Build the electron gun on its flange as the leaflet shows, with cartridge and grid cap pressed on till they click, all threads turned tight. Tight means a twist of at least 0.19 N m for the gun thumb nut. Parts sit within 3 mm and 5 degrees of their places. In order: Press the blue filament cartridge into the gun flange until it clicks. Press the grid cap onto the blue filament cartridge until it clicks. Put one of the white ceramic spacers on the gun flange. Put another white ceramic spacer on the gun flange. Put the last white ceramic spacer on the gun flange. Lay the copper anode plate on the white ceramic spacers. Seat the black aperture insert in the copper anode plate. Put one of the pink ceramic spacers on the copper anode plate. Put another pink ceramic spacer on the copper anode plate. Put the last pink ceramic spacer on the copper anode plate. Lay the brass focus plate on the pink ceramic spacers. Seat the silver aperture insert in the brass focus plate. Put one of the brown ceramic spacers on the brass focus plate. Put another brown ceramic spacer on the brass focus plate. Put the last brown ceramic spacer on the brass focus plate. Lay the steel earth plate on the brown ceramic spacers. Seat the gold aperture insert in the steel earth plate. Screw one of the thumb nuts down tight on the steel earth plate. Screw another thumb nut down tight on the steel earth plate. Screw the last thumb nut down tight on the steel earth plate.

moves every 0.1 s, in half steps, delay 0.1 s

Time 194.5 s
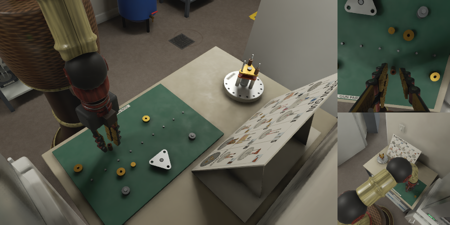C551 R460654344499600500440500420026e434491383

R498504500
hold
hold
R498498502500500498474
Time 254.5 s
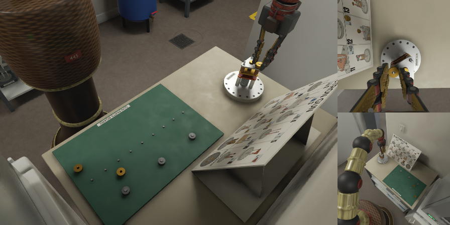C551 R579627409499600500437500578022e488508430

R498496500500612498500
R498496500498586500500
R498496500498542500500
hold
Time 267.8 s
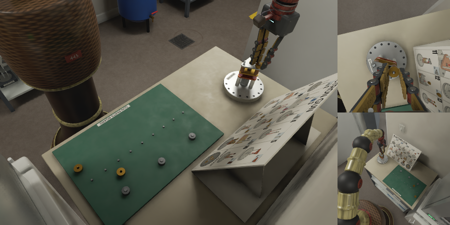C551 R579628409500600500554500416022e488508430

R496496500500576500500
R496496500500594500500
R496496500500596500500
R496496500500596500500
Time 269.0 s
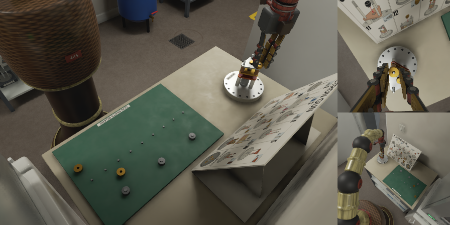C551 R579628409500600500401500487022e488508430

R496496500498596500500
R496496500498580500500
R496496500500560500500
R496496500500534500500
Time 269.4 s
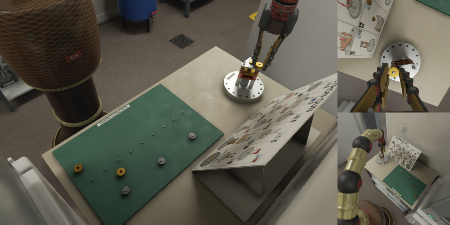C551 R579628409500600500412500548022e488508430

hold
R496496500500504500500
hold
R494496501500502500510
R494496501500502500507
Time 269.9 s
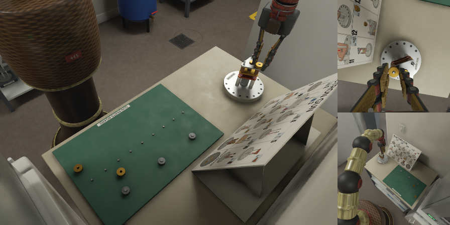C551 R579628409500600500417500555022e488508430

hold
hold
R496496500
hold
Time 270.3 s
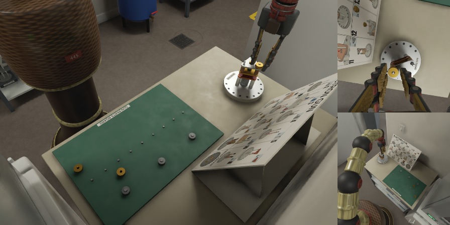C551 R579628409500600500417500556029e488508430

hold
hold
R496476498500500500508
R491458495
R474450482500498498500
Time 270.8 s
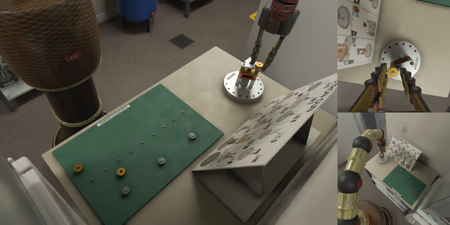C551 R579625409499600500417500556029e487505430

R451462468500494498500
R431482450500486500500
R420502441500478500500
R416514435500474502500
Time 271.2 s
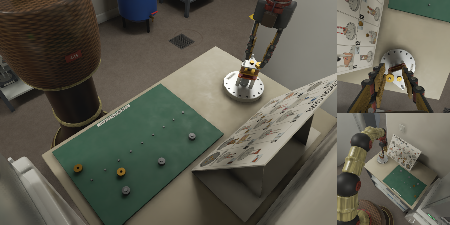C551 R568620400500600500413500550037e479495425

R416514437500472502500
R416514439500470500500
R414514439500468500500
R414514437500468502500
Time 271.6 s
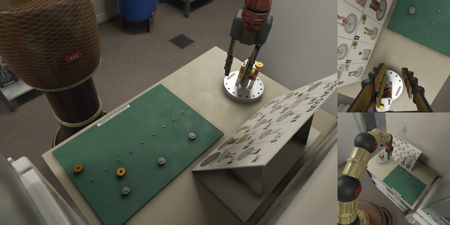C551 R553624388501600500405501532037e473490420

R416516435500470502500
R416516435500470500500
R416514437500468500500
R414516439498468500500
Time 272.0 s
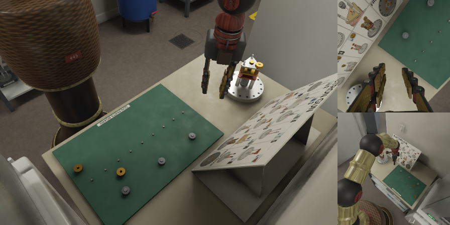C551 R532628372501600501400501506037e464487409

R416516437498470500500
R414516437500470502500
R416514437500470502500
R416514437498470500500
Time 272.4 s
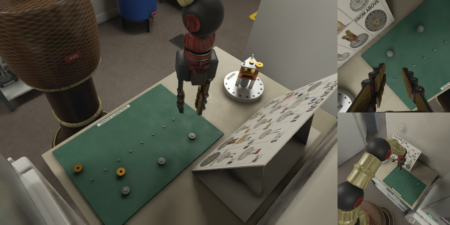C551 R517632360500600501401500485037e458486402

R416516437498468500500
R414516439500468500500
R416516437500470500500
R416516437498470502500
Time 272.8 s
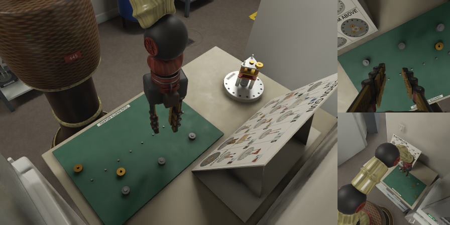C551 R497637344501600501408501460037e447487391

R416516437498470502500
R418516437498474500500
R420518441498480500500
R436526454498486500500
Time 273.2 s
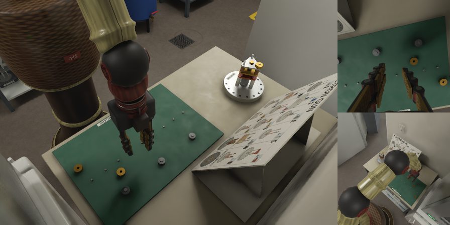C551 R481641332500600500418501443037e441489384

R455534468
R476534484500498502500
R491526495
R498512502
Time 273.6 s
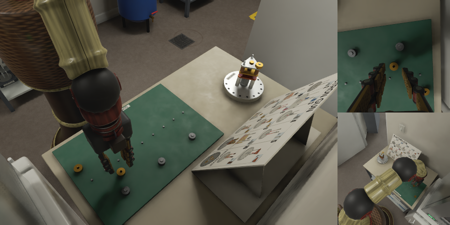C551 R471648324500600501421501438037e436495377

hold
hold
hold
hold
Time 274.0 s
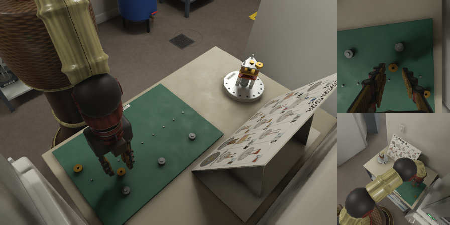C551 R470650324500600500422500438037e437496377

hold
R502498502
hold
hold
